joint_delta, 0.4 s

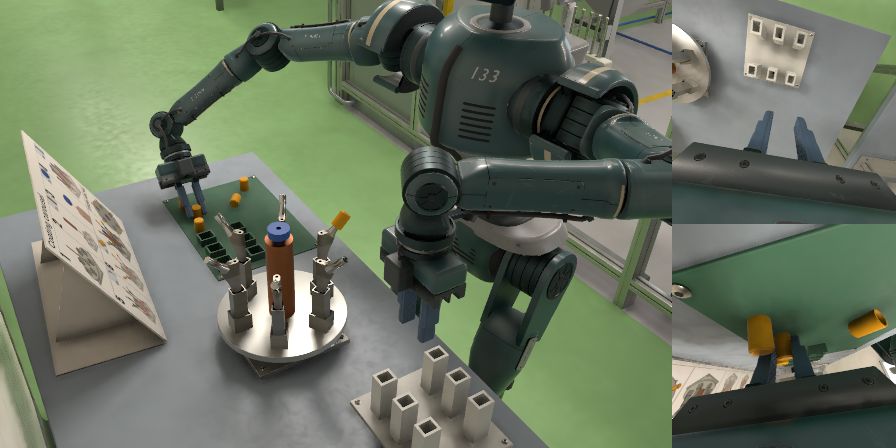R joints 64 66 -107 49 -24 74 -127, 411 -473 21, 8 70 -71, -99 12 0, 20. L joints 116 55 -109 97 -75 91 33, 471 299 293, 0 1 -100, 11 99 1, 31. Torso joints 456. Base. Camera 945 751 895, -50 -65 -57, -80 60 1

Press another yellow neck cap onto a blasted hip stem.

R572551484601445467576480 L499500500500500499500500 B500500500
